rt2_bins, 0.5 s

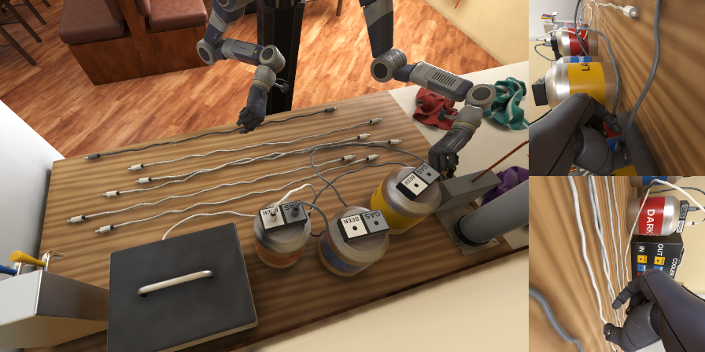R 302 -269 60, 1 -74 -67, 100 0 2, 12, tips 15 28 124, 15 66 126, 6 43 74, -10 40 66, -22 39 60. L 665 275 56, 73 -2 -69, 2 100 0, 12, tips 15 -27 124, 15 -66 125, 7 -44 74, -10 -40 66, -21 -39 59. Base. Camera 908 -370 736, -50 15 -85, 29 96 0

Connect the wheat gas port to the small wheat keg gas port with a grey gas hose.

0 150 145 137 126 134 151 214 128 126 128 127 130 128 128 128 128 128 128 128 128 128 128 128 128 128 128 128 128 222 128 128 128 128 128 128 128 128 128 128 128 128 128 128 128 128 128 128
